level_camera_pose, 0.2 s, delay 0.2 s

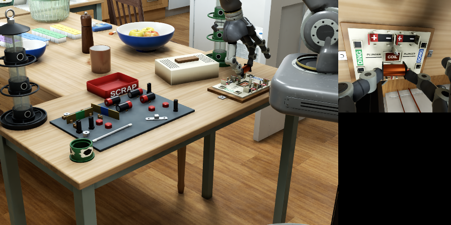R 266 548 1591, 27 96 7, 67 -24 70, 40, tips 0 -33 175, 30 95 176, 0 30 177, -30 95 176. Base. Camera 1403, 0 42 91, 100 -1 0
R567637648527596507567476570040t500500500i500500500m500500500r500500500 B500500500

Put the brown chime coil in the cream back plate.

R569643649527596507568476569025t500519494i500499501m500474491
